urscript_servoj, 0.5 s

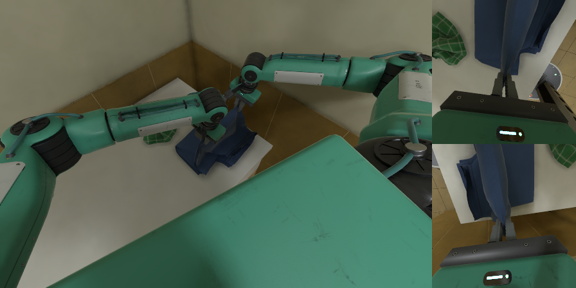R joints 61 67 -78 106 71 -69 -72, 556 -379 993, 17 7 -98, 90 39 18, 8. L joints 75 -9 -99 84 67 -87 29, 477 -186 994, 17 7 -98, -91 -38 -18, 7. Torso joints 799. Base. Head -29 57. Camera 117 -37 1576, 47 -26 -84, -48 -88 0
servoj([1.0675, 1.1615, -1.3663, 1.8547, 1.2452, -1.2035, -1.2621]) # right
rq_move(236) # right
servoj([1.3174, -0.1561, -1.7291, 1.4621, 1.1664, -1.5123, 0.5016]) # left
rq_move(239) # left
set_torso([0.799])
set_base([0.000, 0.000, 0.0000])
set_head([-0.4975, 1.0011])

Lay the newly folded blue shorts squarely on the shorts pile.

servoj([1.0981, 1.1114, -1.4049, 1.7940, 1.2600, -1.2120, -1.2712]) # right
rq_move(241) # right
servoj([1.3037, -0.1365, -1.7262, 1.4300, 1.1765, -1.4880, 0.4526]) # left
rq_move(243) # left
set_base([0.000, 0.000, -0.0004])
